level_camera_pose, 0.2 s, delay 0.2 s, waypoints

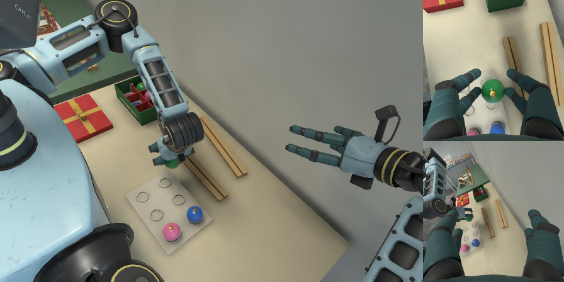R 245 388 360, -45 45 77, 89 30 35, 112, tips 19 -66 131, 19 66 131, -19 66 131, -19 -66 131. L -73 605 479, -21 88 43, 90 0 43, 42, tips 19 29 131, 19 -28 131, -19 -30 131, -19 29 131. Base. Camera 743, 6 75 66, 100 -7 0
R561597340455545577589530535112t500500500i500500500m500500500r500500500 L482651370479588543590500543042t500500500i500500500m500500500r500500500 B500500500

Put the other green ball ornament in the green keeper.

R561597340455546577589530535112 L476650381461588527558501581041m500506499r500495499
